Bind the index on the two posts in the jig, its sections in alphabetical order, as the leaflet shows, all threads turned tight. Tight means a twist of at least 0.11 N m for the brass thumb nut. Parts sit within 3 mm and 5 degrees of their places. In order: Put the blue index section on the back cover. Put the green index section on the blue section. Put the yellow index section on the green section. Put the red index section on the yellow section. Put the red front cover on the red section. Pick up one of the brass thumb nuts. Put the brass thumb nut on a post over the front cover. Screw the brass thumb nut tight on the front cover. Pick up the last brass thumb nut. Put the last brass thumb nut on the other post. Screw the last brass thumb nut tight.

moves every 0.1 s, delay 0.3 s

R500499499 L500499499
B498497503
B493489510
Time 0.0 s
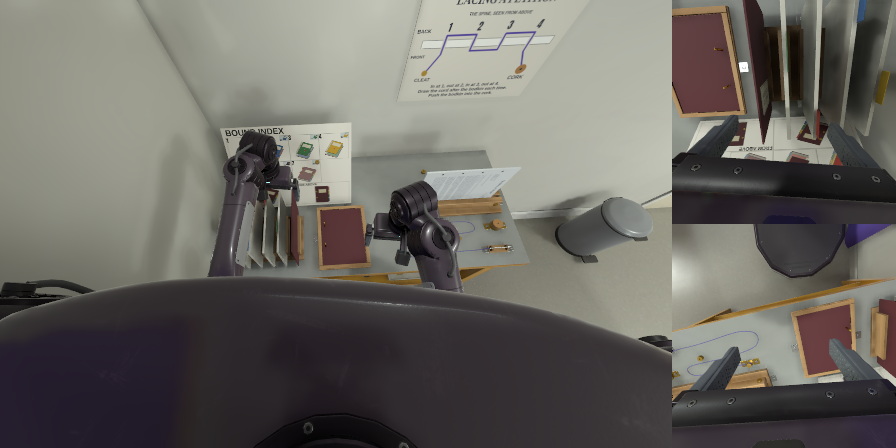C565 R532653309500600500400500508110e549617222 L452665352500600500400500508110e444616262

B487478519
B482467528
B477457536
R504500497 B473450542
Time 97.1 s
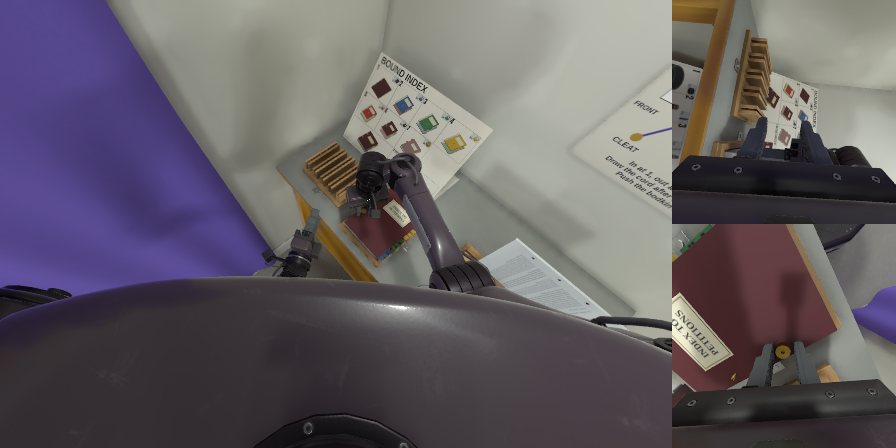C565 R518676345500600500409500459025e552609272 L483659334529505596502400505040e413612231

R501499499500446500500
R501499499500446500500
R500499499500446500500
R500499499499446500500
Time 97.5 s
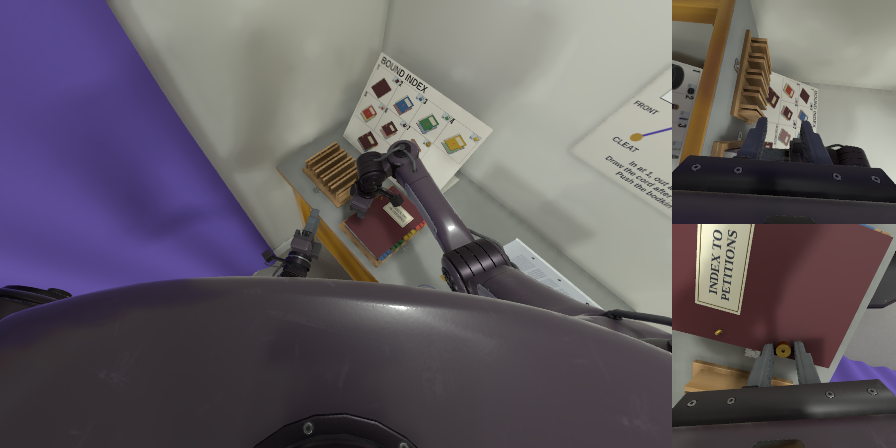C565 R518676345501600500459500409025e557605278 L483659334529505596502400505040e413612230

R500499499499446500500
R500499499500446501500
R500499499500446501500
R501499499500446500500
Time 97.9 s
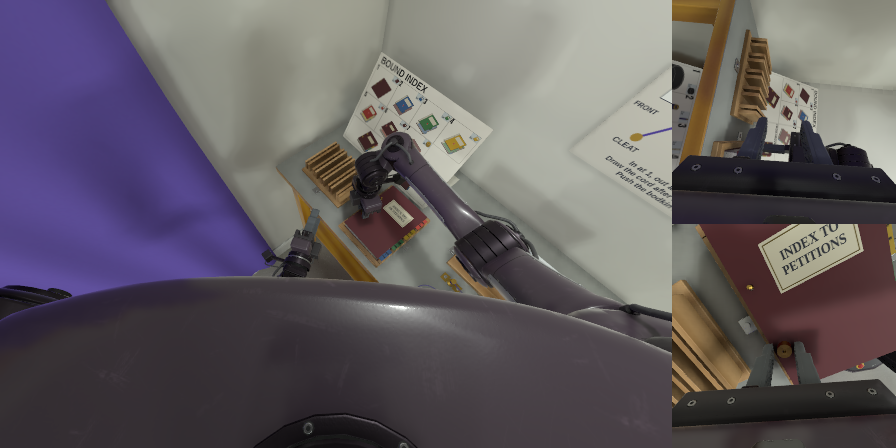C565 R518676345501600500549499413025e563598285 L483659334529505596502400505040e413612230

R500499499500445500500
R500499499500445501500
R500499499500445501500
R500499499500446500500
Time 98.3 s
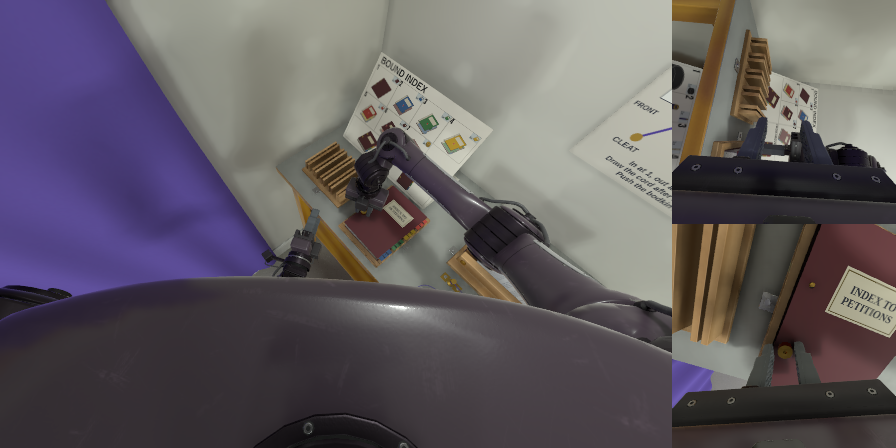C565 R518676344501600500595499467025e565595288 L483659334529505596502400505040e413612230

R500499499500446500500
R500499499500447500500e501491506
R501499499500456500500
R500499499500468500500
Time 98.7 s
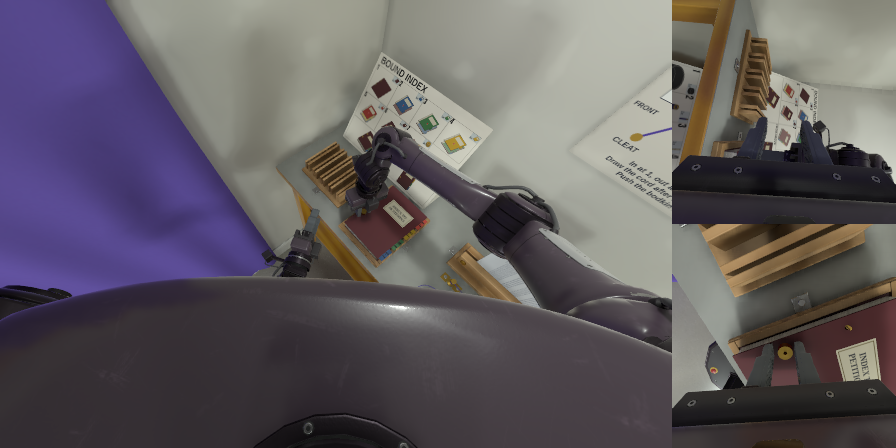C565 R518676344500600500582500557025e568588293 L483659334529505596502400505040e413612230

R500499499500483500500
R500499499500494500500
hold
R501499499500501501475
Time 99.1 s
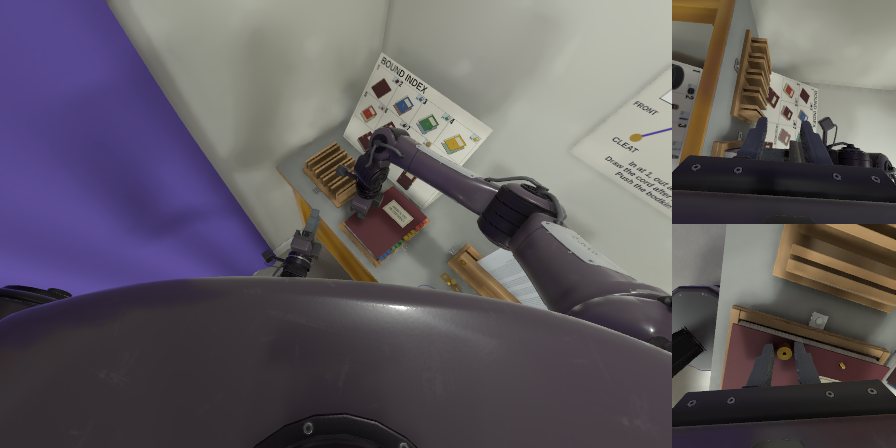C565 R518676344501600500545500589025e569586295 L483659334529505596502400505040e413612230

hold
R500499499500500500500
hold
hold
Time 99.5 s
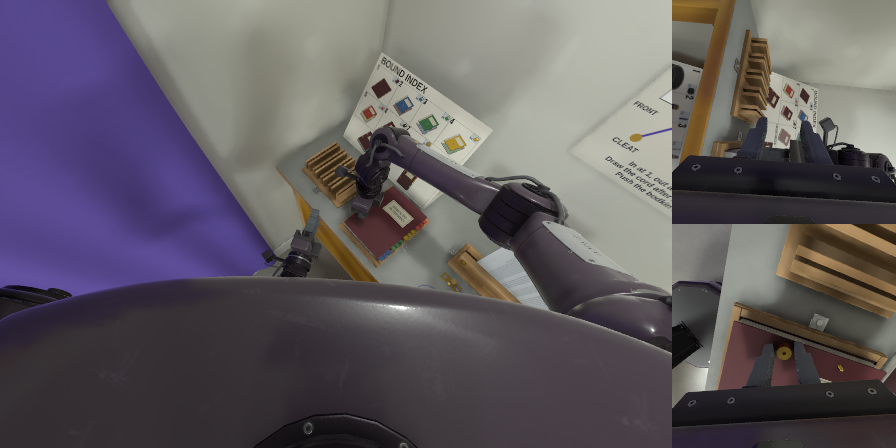C565 R518676344500600500544500590025e569586294 L483659334529505596502400505040e413612230

hold
hold
hold
R500499499500513500500
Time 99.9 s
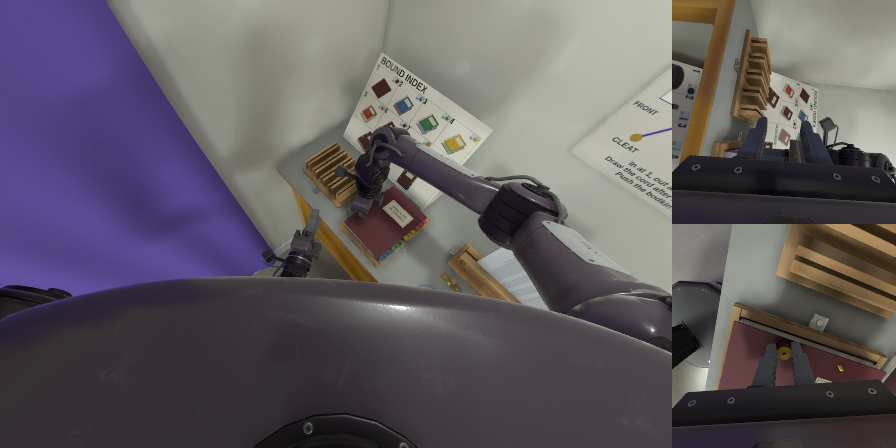C565 R518676344500600500544500590017e569586295 L483659334529505596502400505040e413612230

R500499499500527500500
R500499499500540500500
R500499499500549500500
R500499498500553500500
R500499498500555500500
